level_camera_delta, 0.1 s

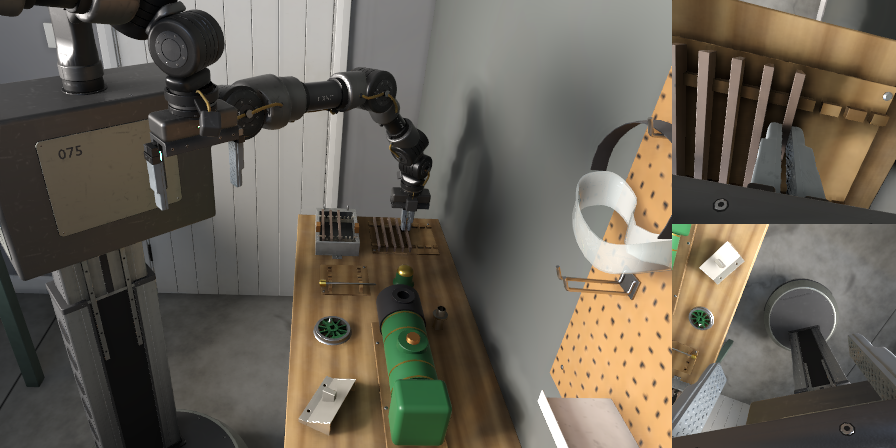R -178 381 682, 0 100 0, -76 0 -65, 110. L 264 851 1354, 0 100 0, 100 0 2, 6. Base. Camera 875, 3 53 84, 100 -6 0

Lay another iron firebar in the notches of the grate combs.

R500500500 L500486500500500500494 B500500500
